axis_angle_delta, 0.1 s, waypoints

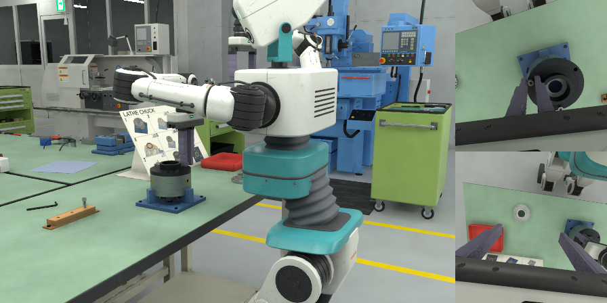R 325 -260 1172, 0 0 -100, 0 100 0, 128. L 394 0 932, 1 0 -100, 12 99 0, 17. Base. Camera -457 1191 1256, 49 -85 -20, -86 -50 0

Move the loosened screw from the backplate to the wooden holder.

right position: 0.0 0.0 0.0
left position: 0.0 0.0 0.0; rotation: 0.04 0.02 -1.00 11.5; gripper: 0.0
base: 0.0 0.0 0.0
